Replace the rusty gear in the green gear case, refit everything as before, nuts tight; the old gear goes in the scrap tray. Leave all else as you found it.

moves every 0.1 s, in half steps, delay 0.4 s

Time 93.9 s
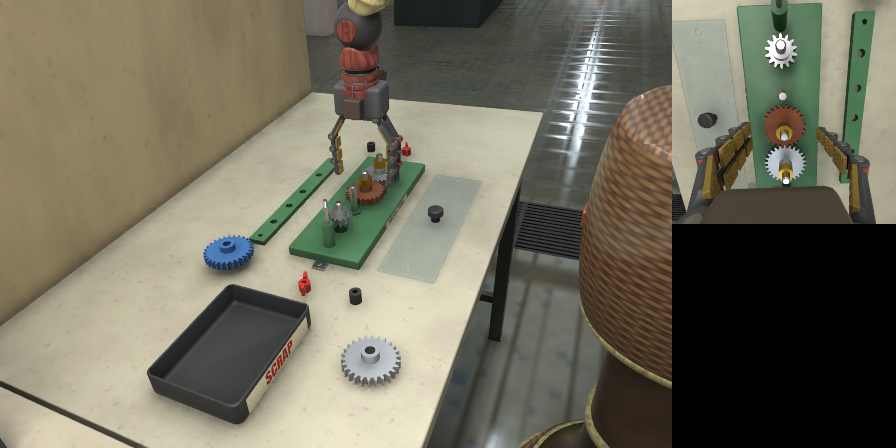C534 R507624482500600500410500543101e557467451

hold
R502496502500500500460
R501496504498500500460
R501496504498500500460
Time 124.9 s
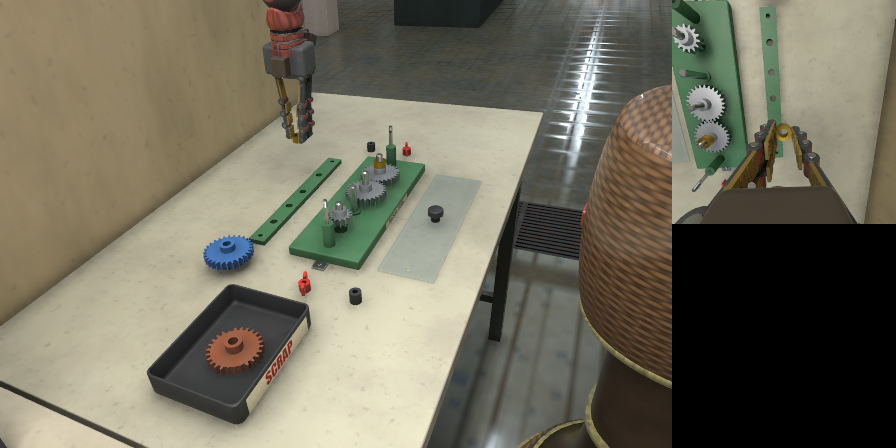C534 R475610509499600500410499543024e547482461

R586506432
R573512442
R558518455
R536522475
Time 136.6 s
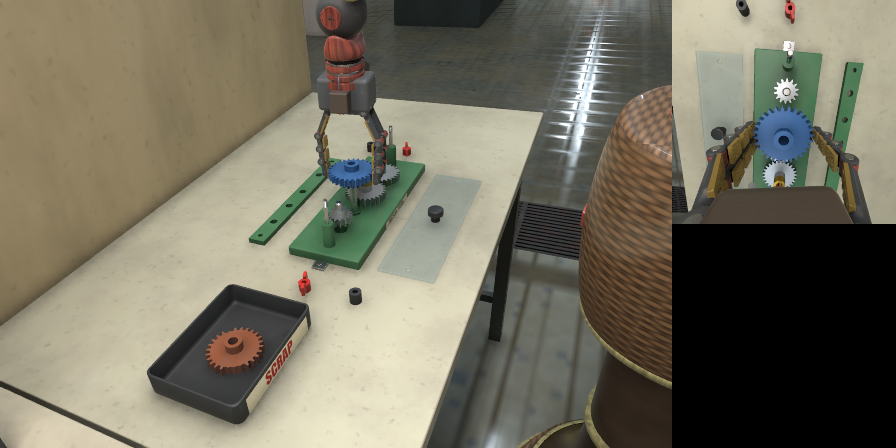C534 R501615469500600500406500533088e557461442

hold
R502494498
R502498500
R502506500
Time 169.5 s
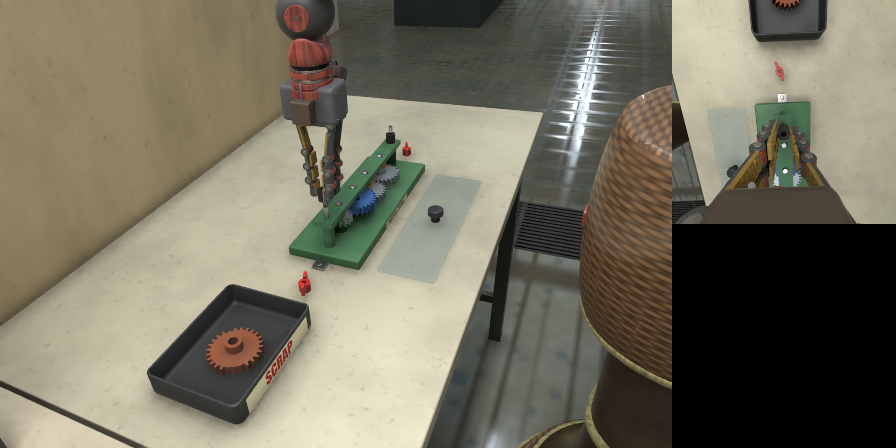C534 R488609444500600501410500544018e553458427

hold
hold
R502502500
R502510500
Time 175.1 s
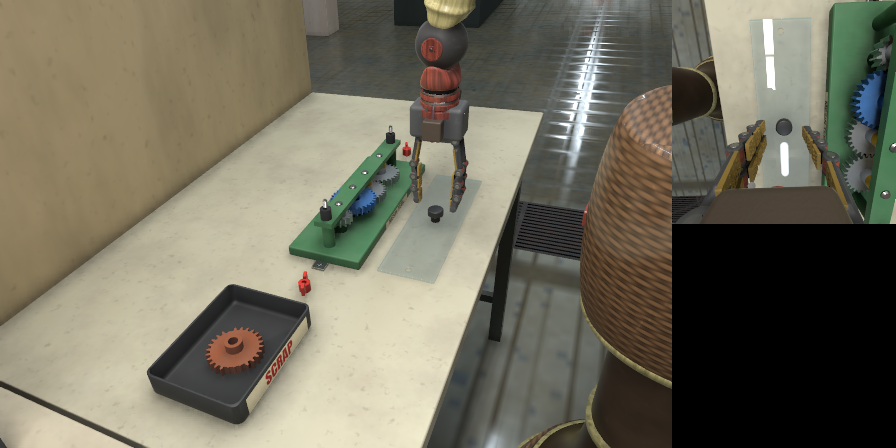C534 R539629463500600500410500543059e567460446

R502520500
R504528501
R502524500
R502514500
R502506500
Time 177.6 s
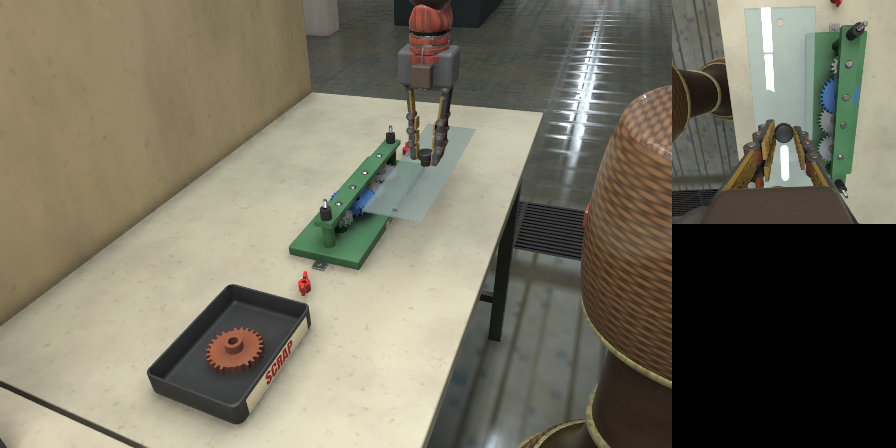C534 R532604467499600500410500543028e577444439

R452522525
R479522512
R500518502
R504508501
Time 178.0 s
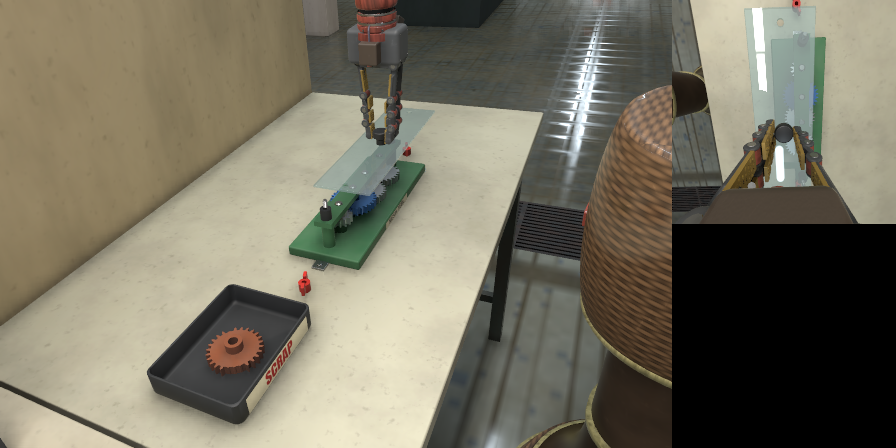C534 R512599477501600499410501543028e569449442

hold
R502498500
hold
hold
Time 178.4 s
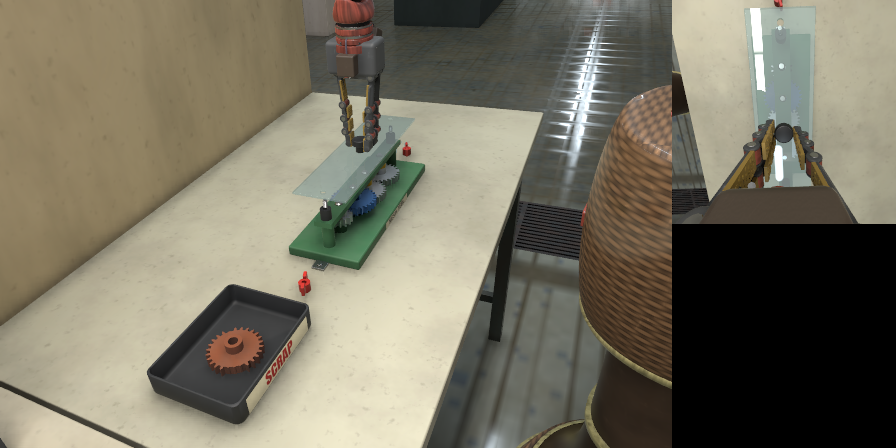C534 R505604480500600500410500543028e564454445

R504498501
R504502501
R504506501502498500500
R504508501
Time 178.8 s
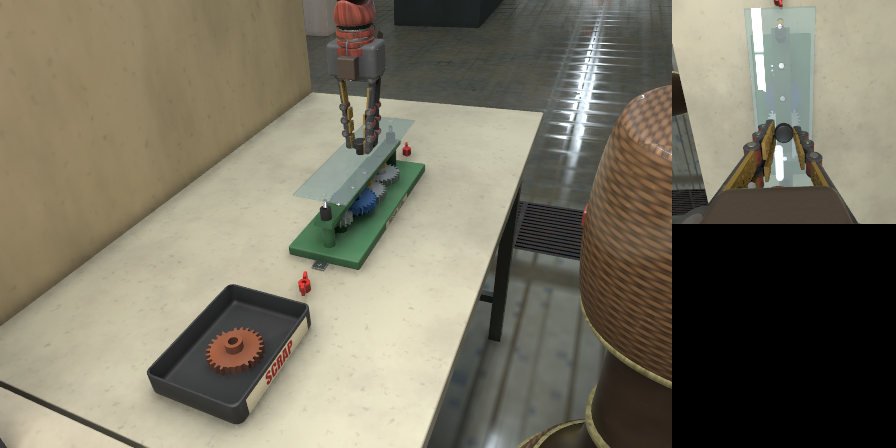C534 R505605480500600500410500543028e564455446

R504504501500500500500
R504502501500504500500
R502502500500502500500
R502504498
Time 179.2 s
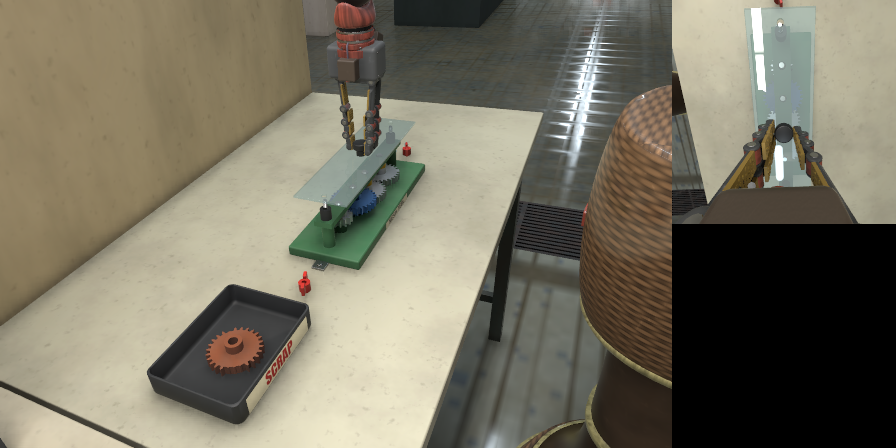C534 R506606480500600500409500542028e563455446

hold
hold
hold
R504502501
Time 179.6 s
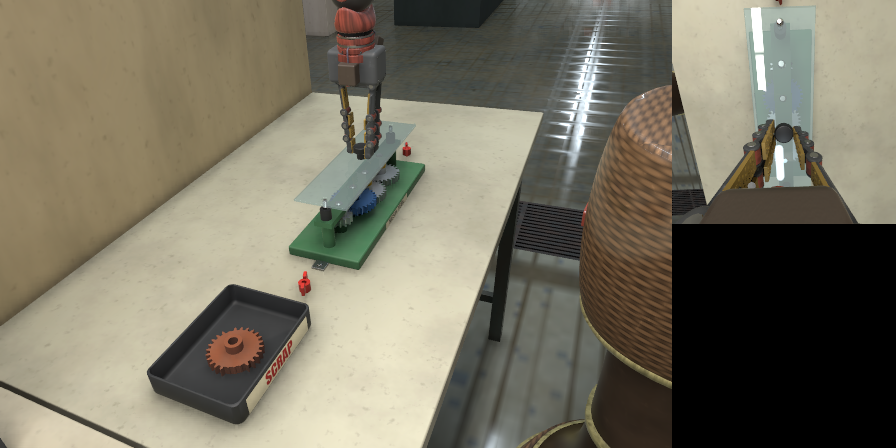C534 R506608480500600500410500543028e563456446

R504508501500498500500
R504508501
hold
R502498500
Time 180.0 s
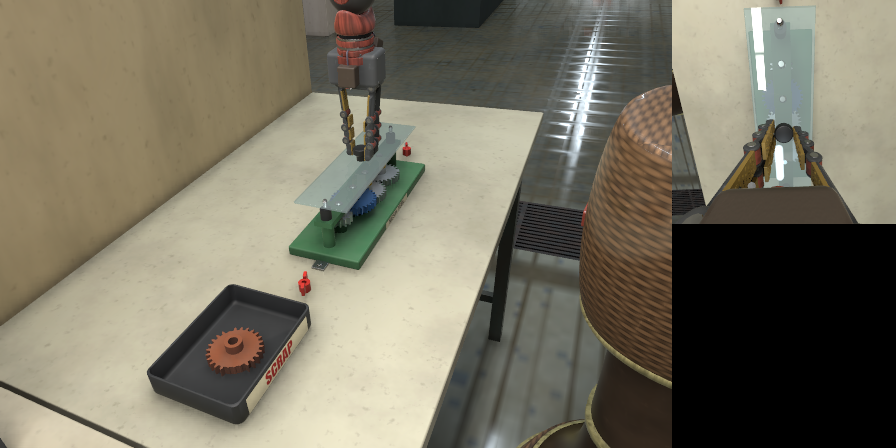C534 R505609480500600500410500543028e562457446

R502498500500502502500
R502500500
R504502501500500500500
hold
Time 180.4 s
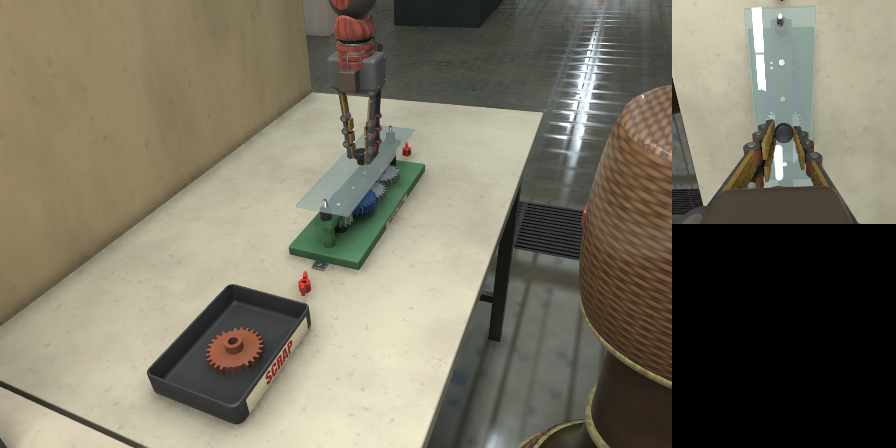C534 R506610480500600500409500542028e561458447

hold
hold
R502498500500500500522
hold
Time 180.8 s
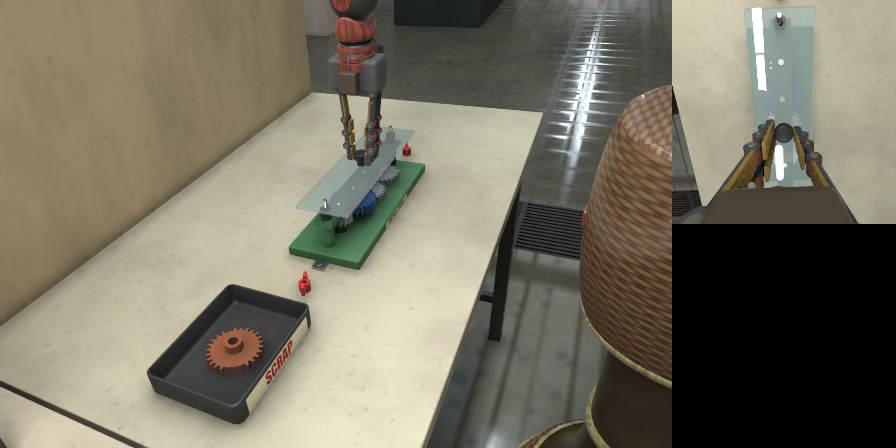C534 R506611480500600500409500542028e561459447

hold
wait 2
R504498499
hold
hold
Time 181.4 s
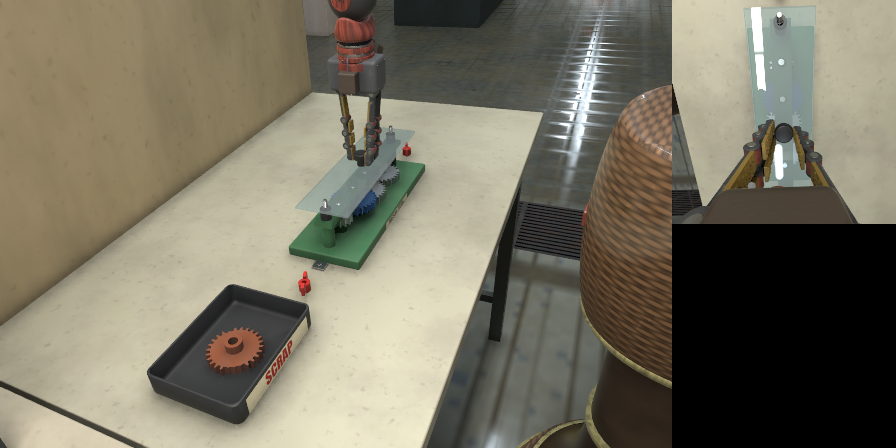C534 R506611480500600500409500542028e561459447

R502486500
R502466500
R502446500
R504434501
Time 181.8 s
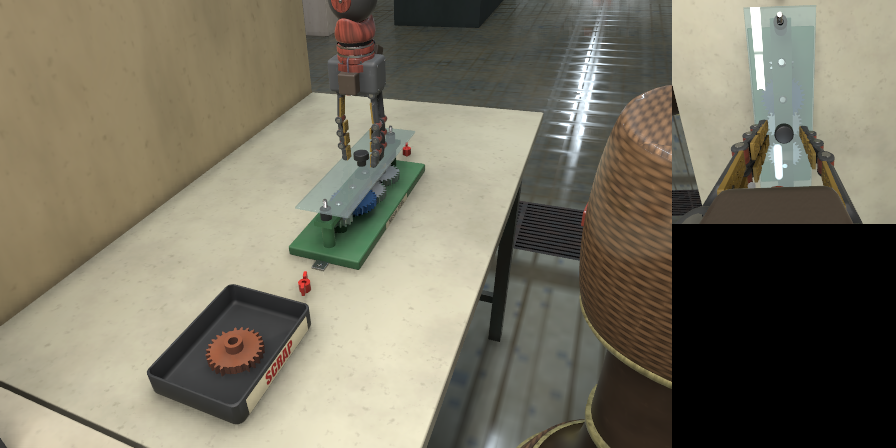C534 R506612480500600500409500542050e561459447

R511438515500498500500
R521450537500496500500
R534468564500494500500
R543480589500490500500
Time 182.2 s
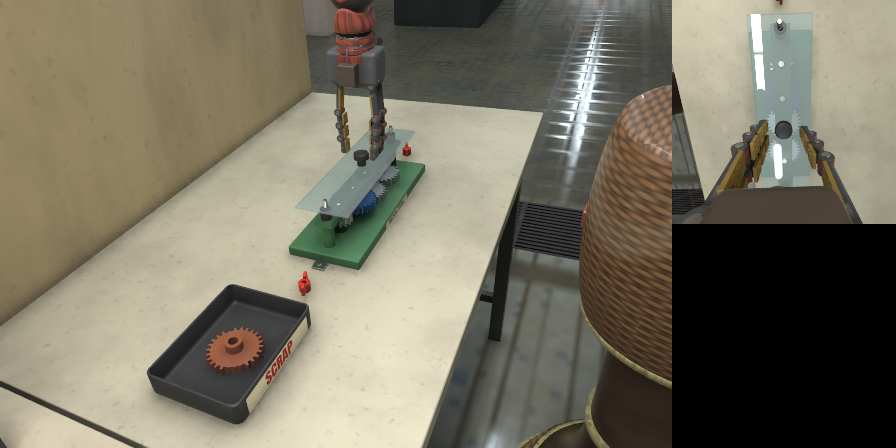C534 R505606480500600500409500542050e563455446

R548486602500486500500
R552492603500486500500
R552494601500486500500
R552500601500486498500
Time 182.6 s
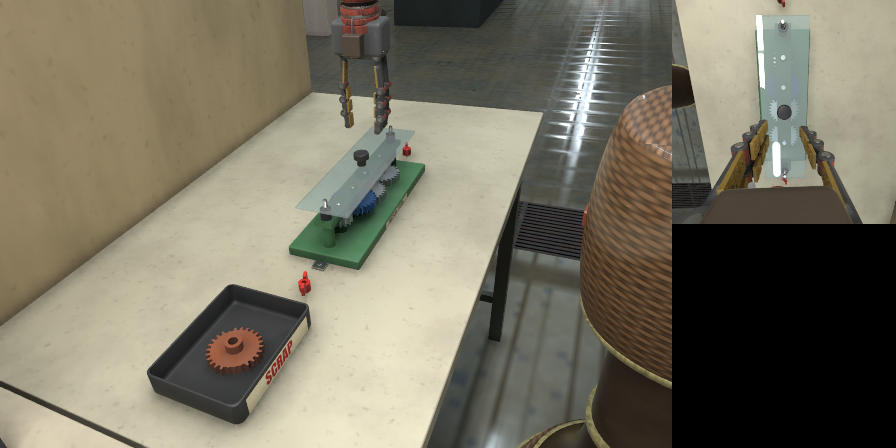C534 R509596487500600501408500540050e569450447

R552508601502486498500
R551522598502486498500
R545542589502484500500
R539564578502484500500
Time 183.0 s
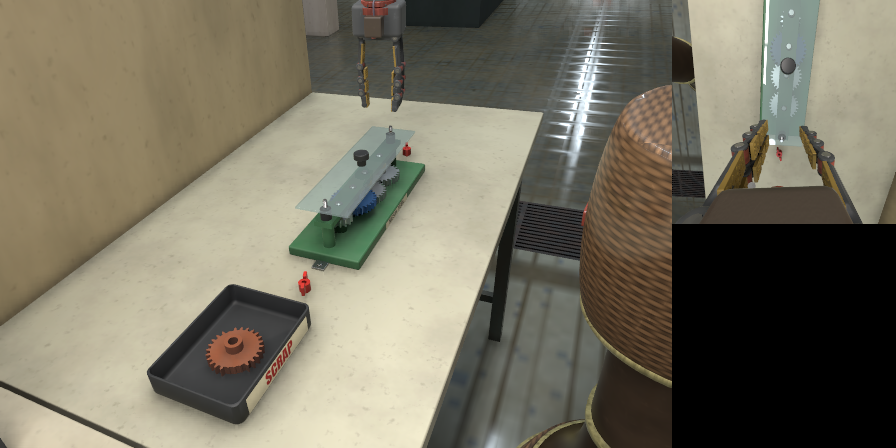C534 R518595507499600500405500531050e574452457

R532582562502486500500
R524596544502486498500
R515598526502488498500
R508590512502490500500
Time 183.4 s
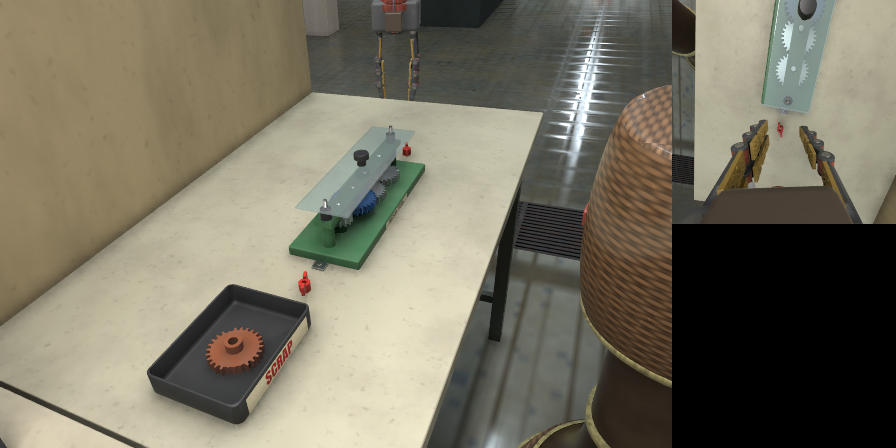C534 R528600527500600499402500521050e577458469

R502568502
R501546496
R499524496
R499512496
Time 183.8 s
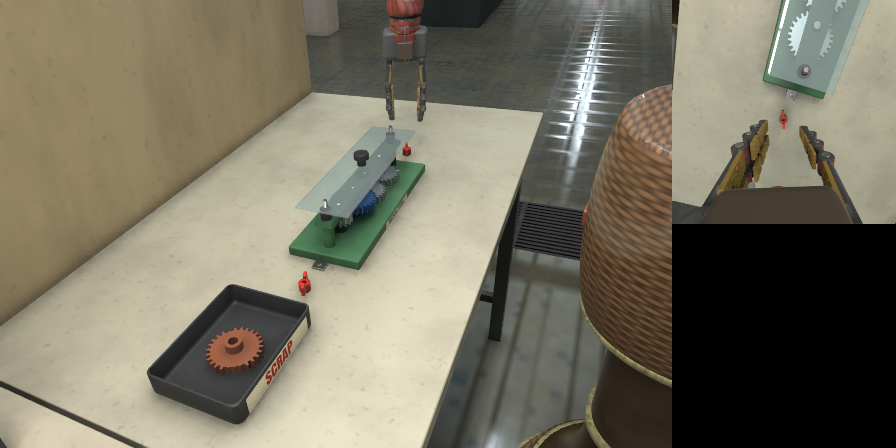C534 R534619538501600499401501511050e576472480

R499504496502500500500
hold
hold
R500496498
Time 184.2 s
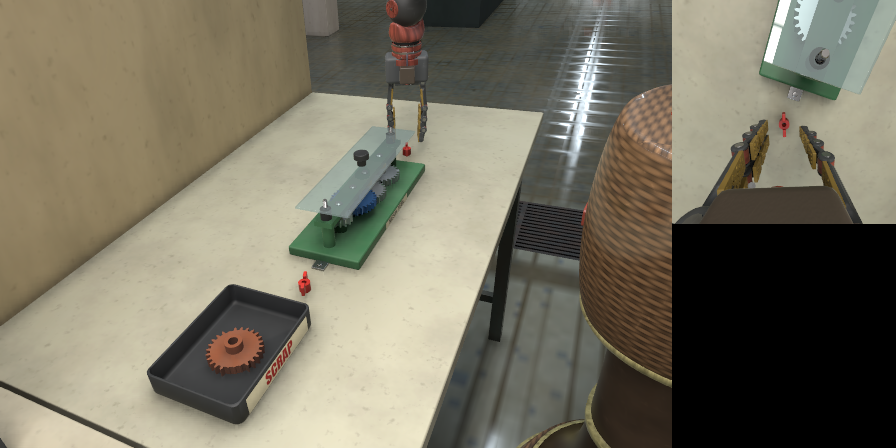C534 R534630539500600499400500509050e574480483

hold
hold
hold
R499496496
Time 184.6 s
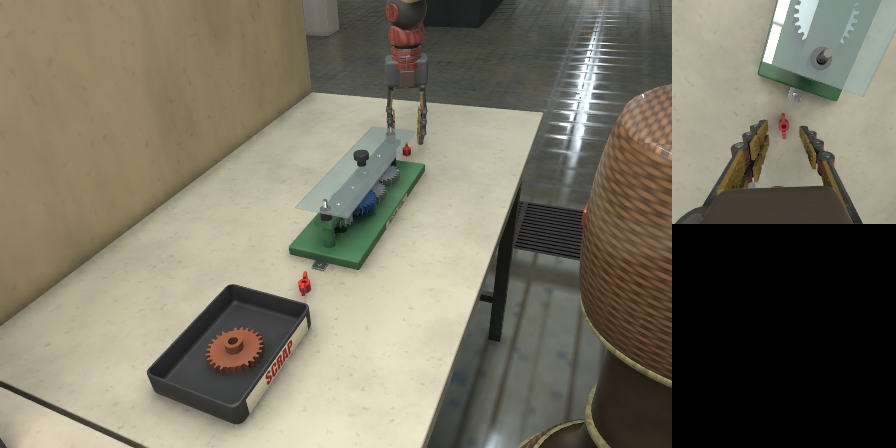C534 R534631539500600500400500509050e573480483

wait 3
R501510496500500500460
R499522494
R499528494
R498522498
R500512498
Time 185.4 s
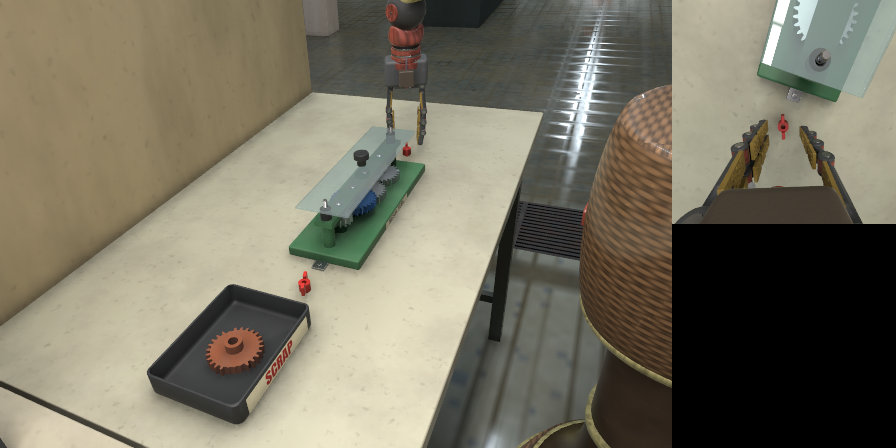C534 R533631538500600500400500509050e573480483

R503506496
hold
hold
hold
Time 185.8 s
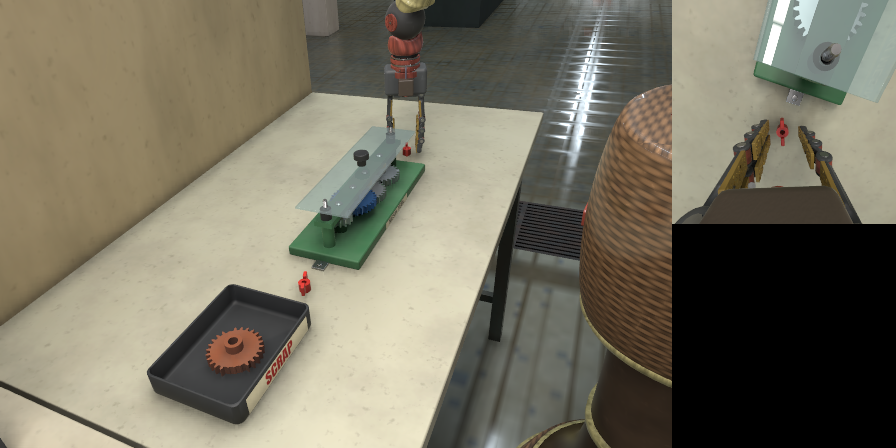C534 R533636538500600500400500509043e572484485

hold
R500496498500500500492
hold
hold
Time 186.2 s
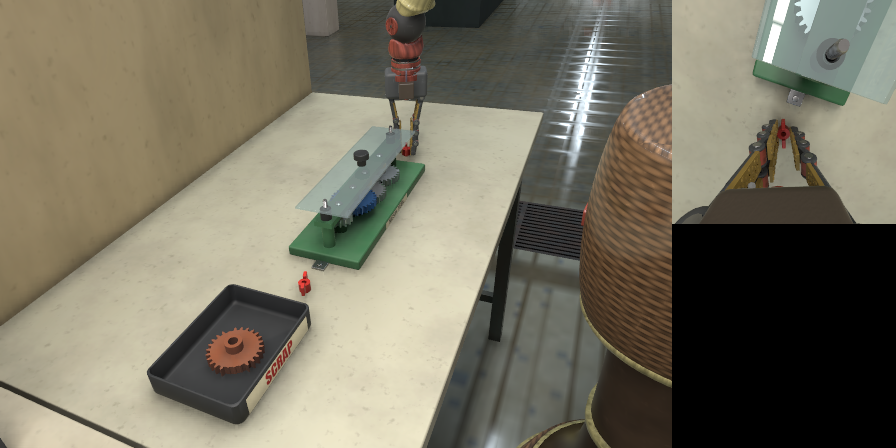C534 R533637538500600500400500509018e572485485

R500494498
R500478498
R501456496
R501424496
R499402494
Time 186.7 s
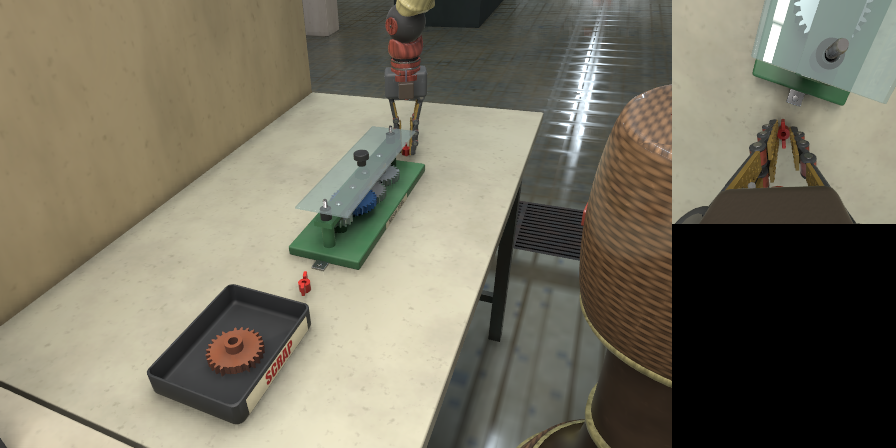C534 R533637538500600500400500509018e572485485

R496390489500502500500
R492388480
R484394468
R479406455498502498500
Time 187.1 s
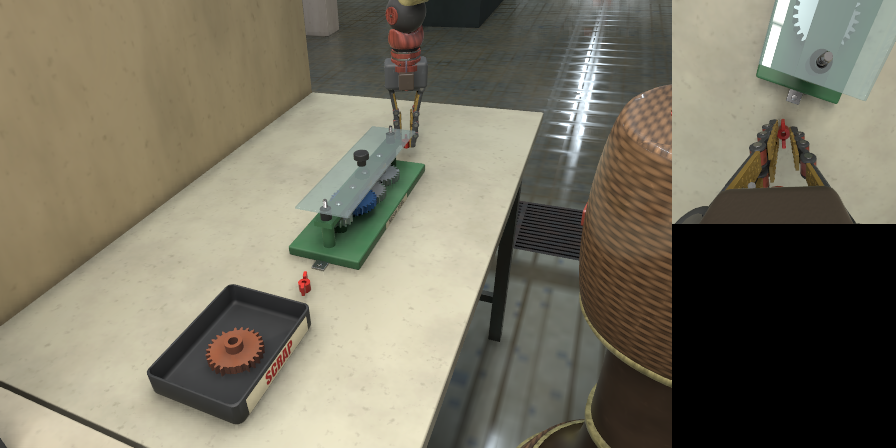C534 R533630538500600500400500509017e573479483

R471440435
R463472423500502500500
R463504421
R470520437
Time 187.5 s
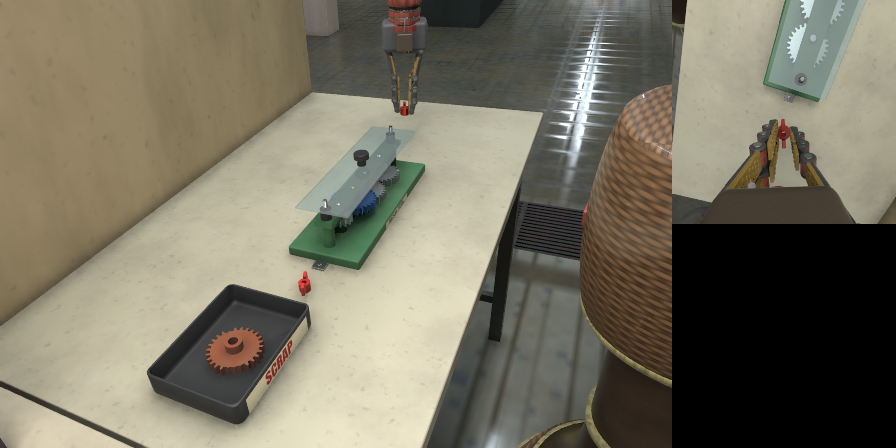C534 R532608534499600501400499510017e577464474

R483526462
R495522487
R502516498
R504510499
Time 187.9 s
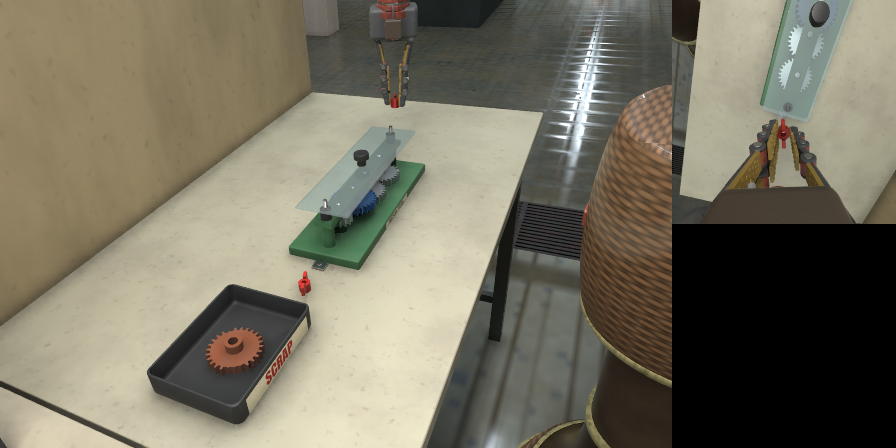C534 R525601520500600501401500511017e575457465

hold
Re487506512
hold
hold
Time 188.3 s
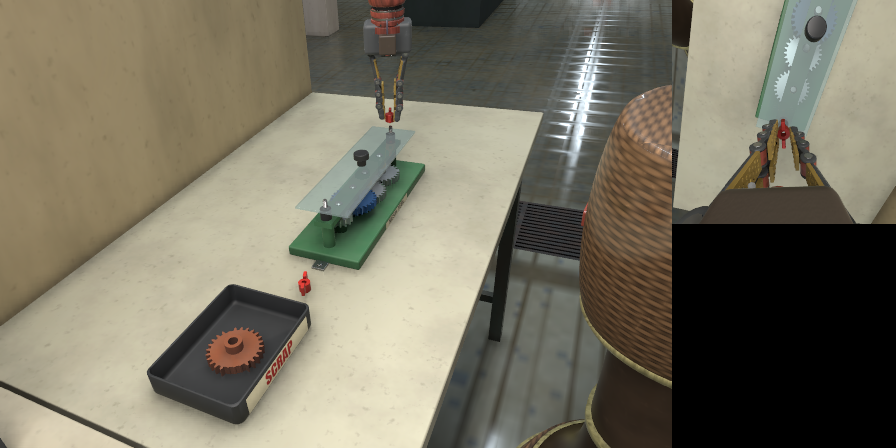C534 R522606516500600500401500511017e573460464

R502500498
R502504498500498500500
R502510498
R500514498500498500500
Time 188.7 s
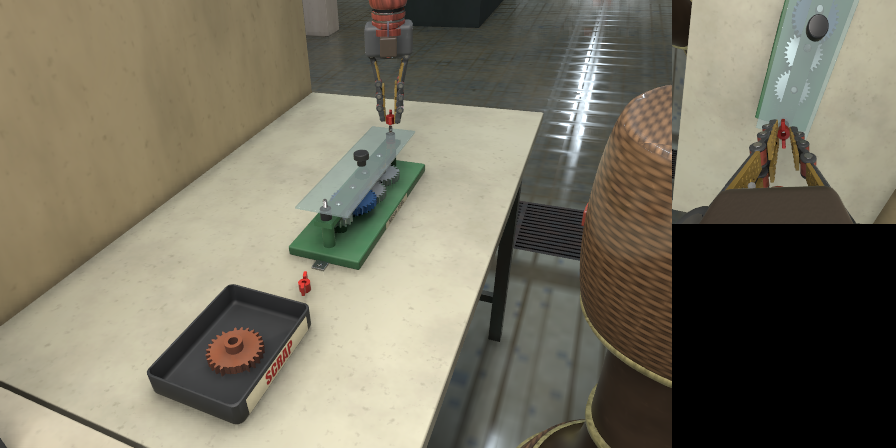C534 R523607515500600500401500511017e572460465

R502514498
R502512498500506500500
R502504498500544502500
R500502498500584502500
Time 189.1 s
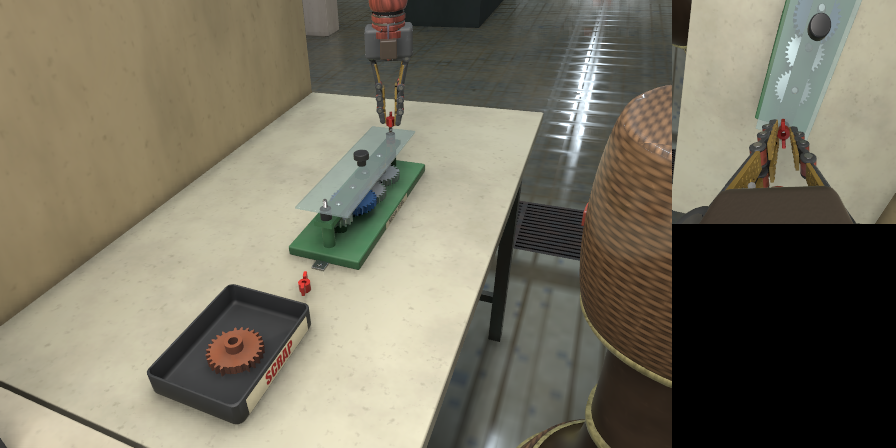C534 R523609515500600500401500510017e572460465

R500502500500606502500
R500502500500610500500
R500502500500612502500
R500502502500606502500
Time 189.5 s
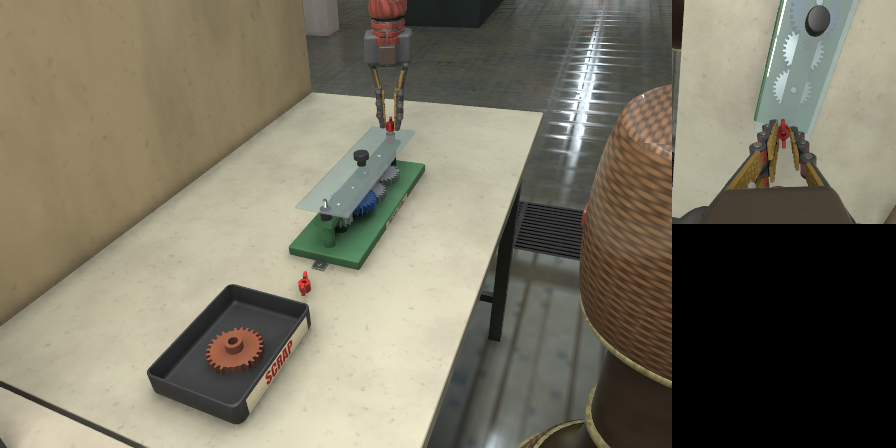C534 R522611515500600500401500514017e571462466

R500500502500570502500
hold
hold
hold
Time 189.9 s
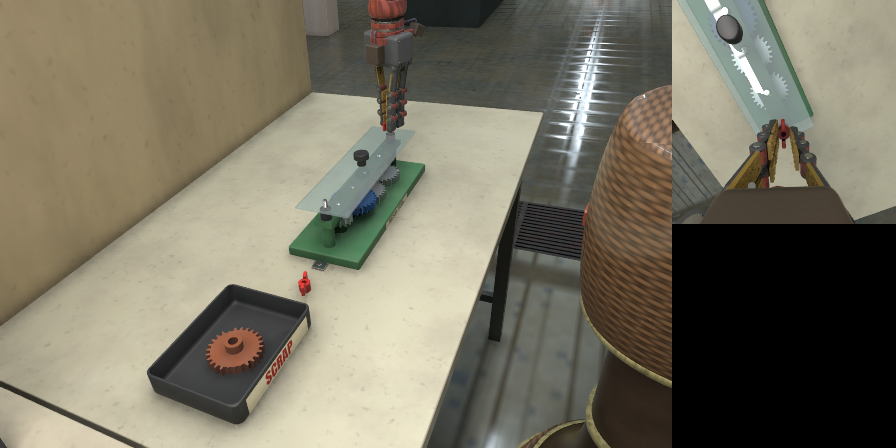C534 R522611516500600500442500582017e571462466

R500500500500502502515
hold
hold
hold
R500498500
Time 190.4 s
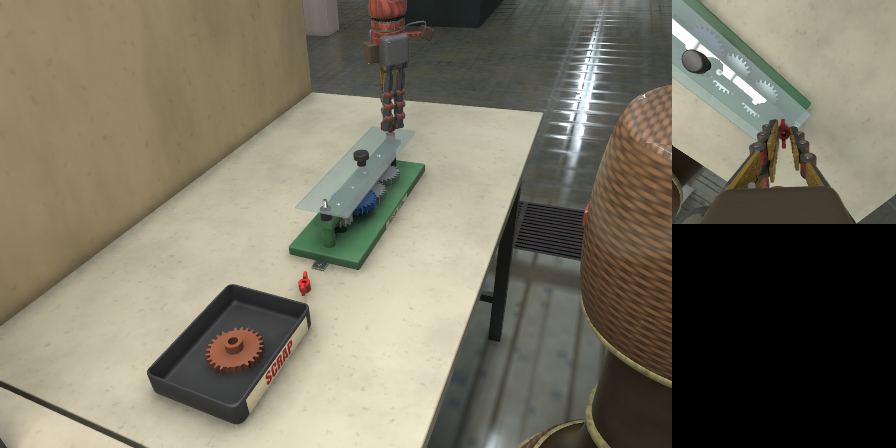C534 R522611516500600500469500595017e571463466

hold
hold
hold
R493498496
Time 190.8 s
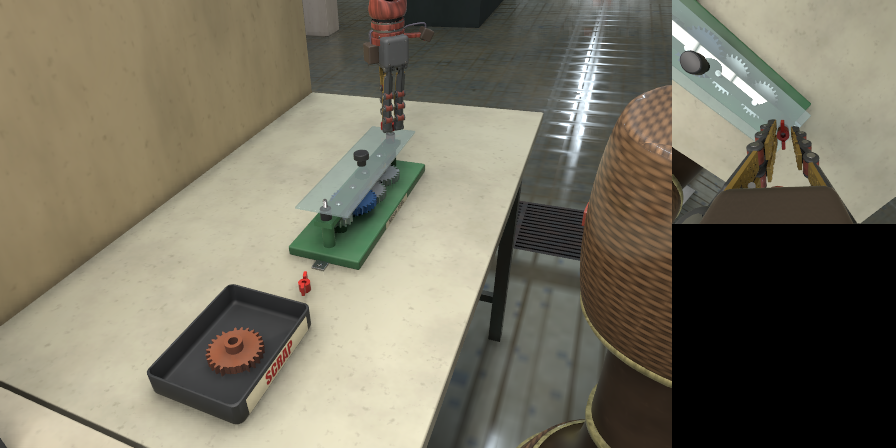C534 R522612516500600500470500595026e571463466

R477500491
R461502482
R448504473
R462504466
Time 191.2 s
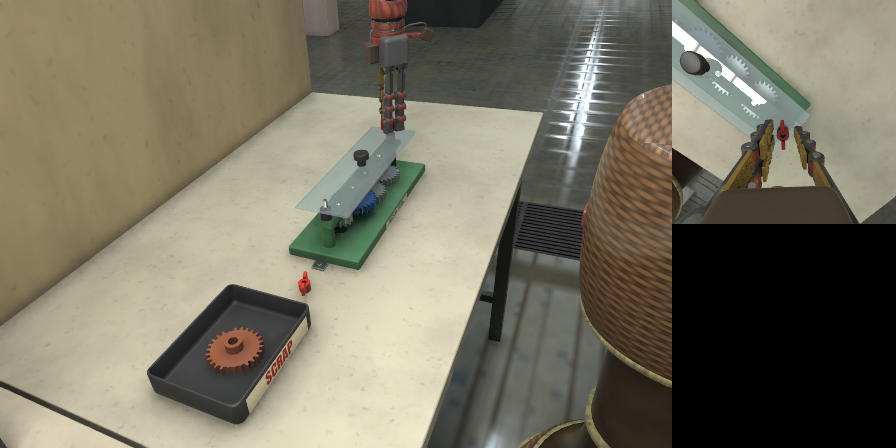C534 R522611516500600500470500595033e571462466

R487500463
R510496469
R512494484
R507496495500500500500
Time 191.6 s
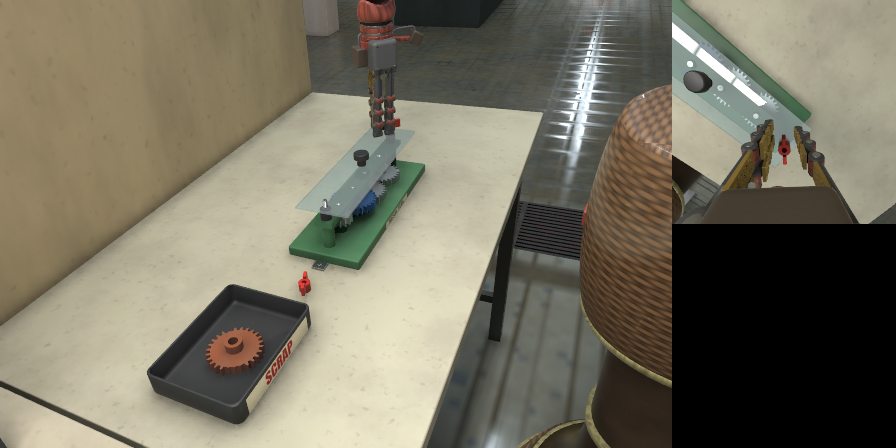C534 R515612513500600500470500595033e567465465

hold
hold
hold
hold
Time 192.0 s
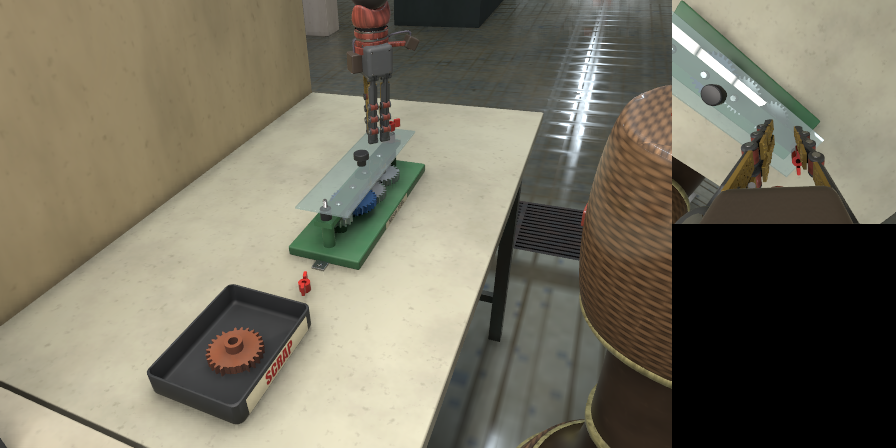C534 R514613507500600500470500595033e566463462

hold
hold
hold
R502498500500500500468
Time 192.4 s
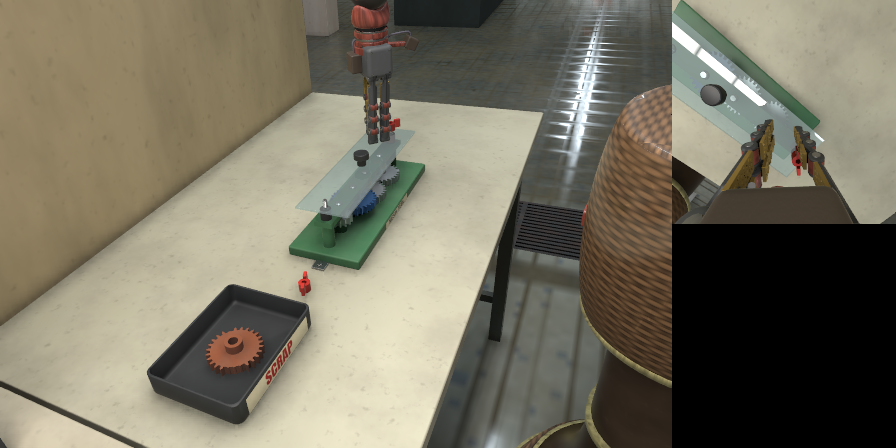C534 R514613507500600500470500595033e566463462

hold
hold
hold
hold
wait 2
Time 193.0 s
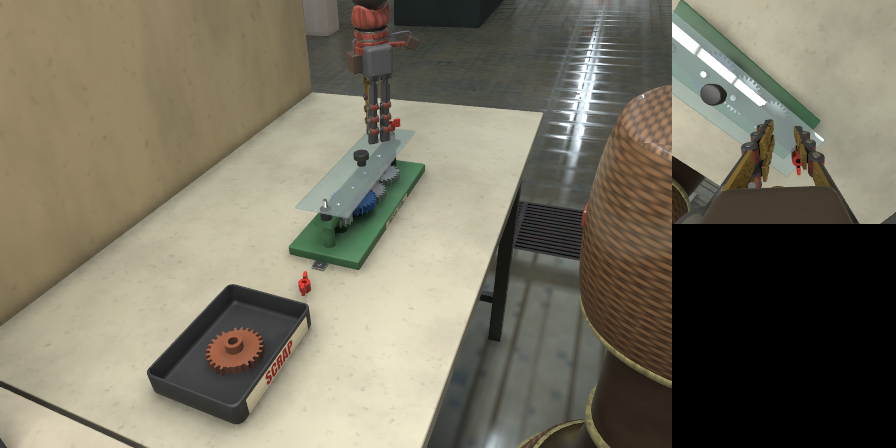C534 R514613507500600500470500595033e566464462

hold
hold
hold
R504496503
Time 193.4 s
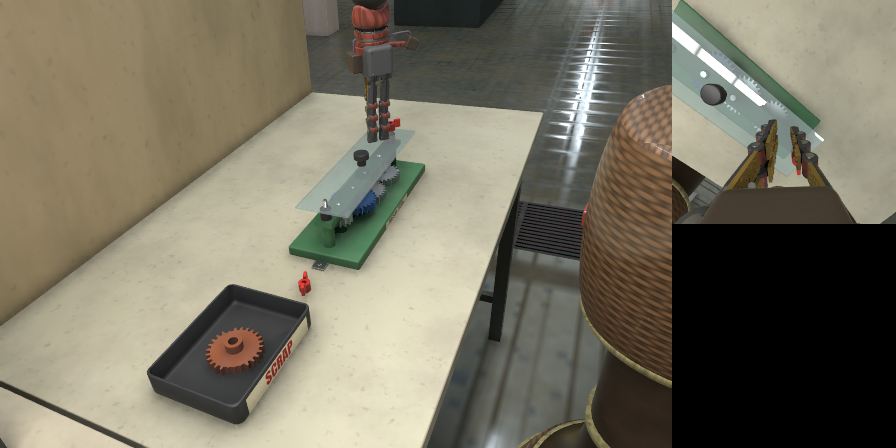C534 R514613507500600500470500595017e566463462

R510498510
R511498517
R506498522
R495496534
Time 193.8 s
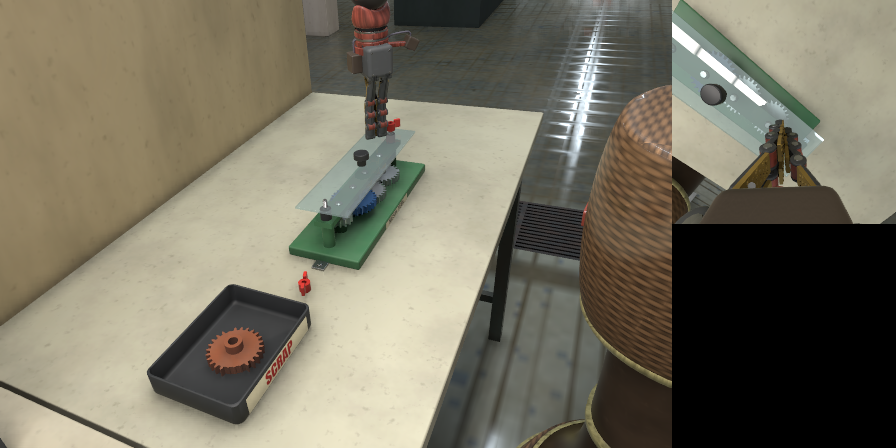C534 R514613507500600500470500595000e566464462

R489496551500502500500
R498496559500506500500
R522496550500506500500
R549498531500506500500
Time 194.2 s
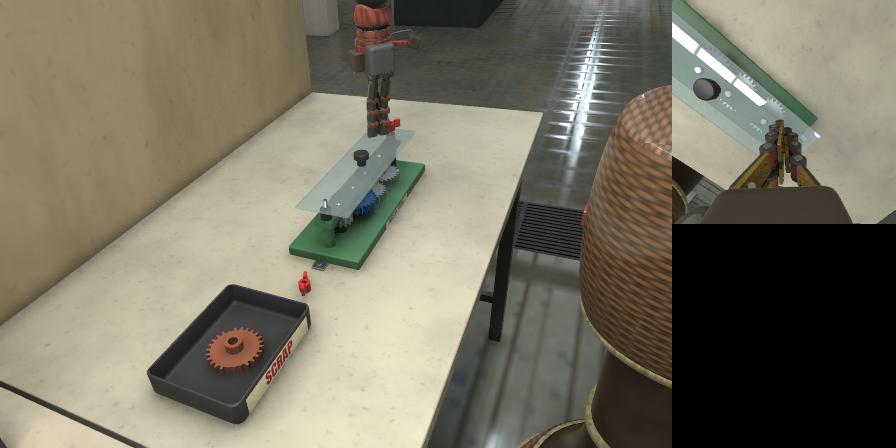C534 R515613510500600500470500595000e566464463

R561496519502506500500
R563496511502506500500
R562496507500506500500
R553498491500506500500
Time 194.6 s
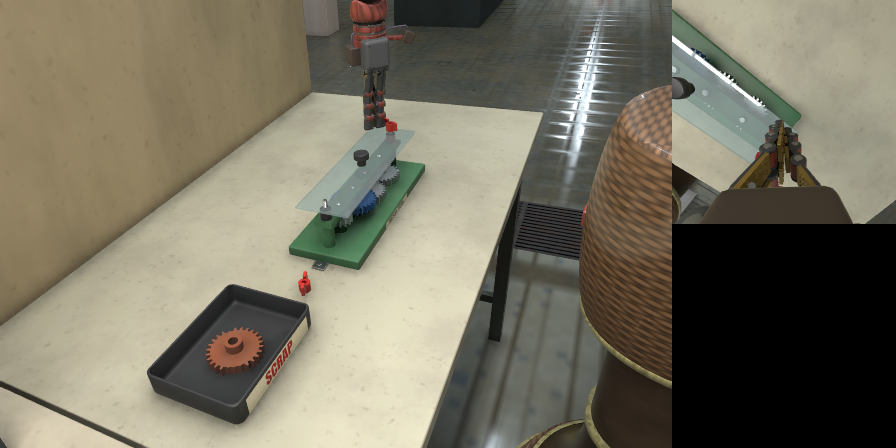C534 R515613520501600499473501596000e567468469

R536496463500506500500
R513498435500506500500
R485498425500506500500
R458496436500504498500
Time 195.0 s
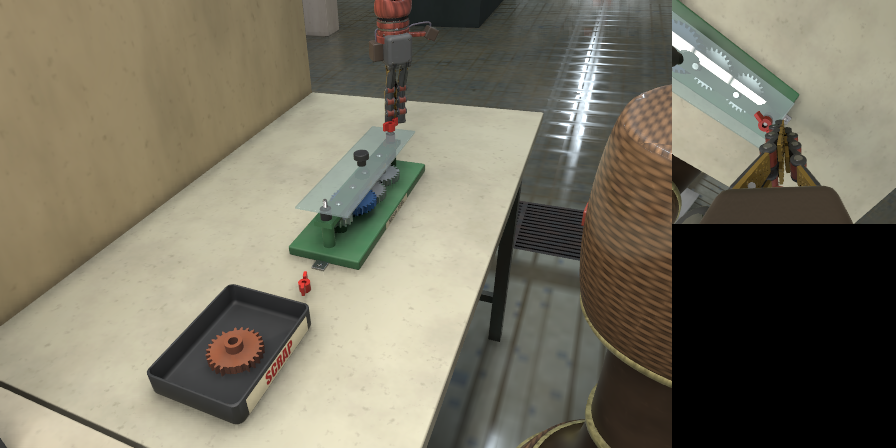C534 R527613523500600500477500597000e573465471

R439496461500506498500
R429496489500506500500
R433498519498506502500
R448496544500506502500
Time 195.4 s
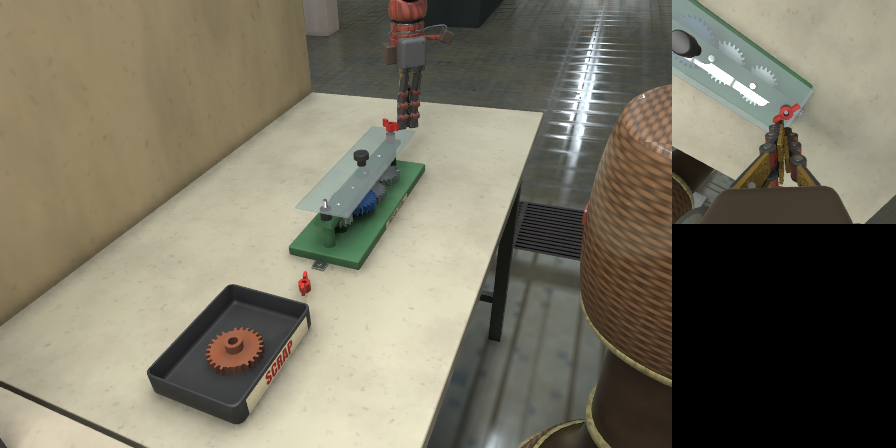C534 R531613514499600500481500598000e574460466

R474498564500506502500
R503496564500506502500
R533494546500506502500
R555496522502506500500
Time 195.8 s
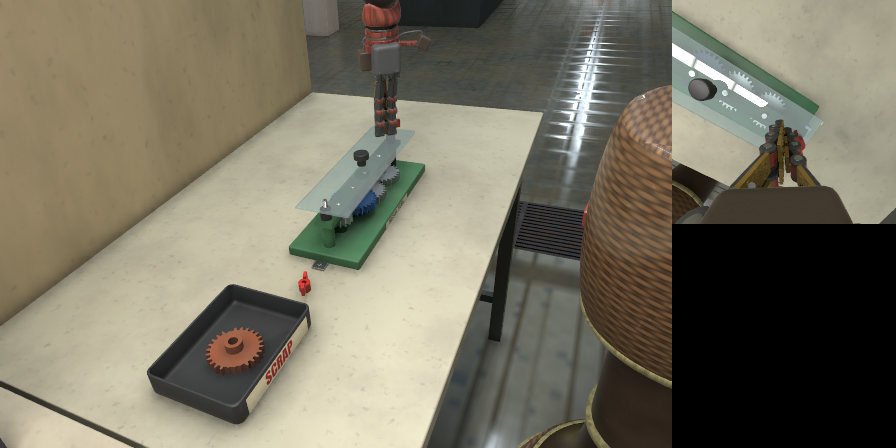C534 R517613510500600500485500599000e567464464

R564496507502506500500
R563496501
R562498499500506500500
R550498484500506500500
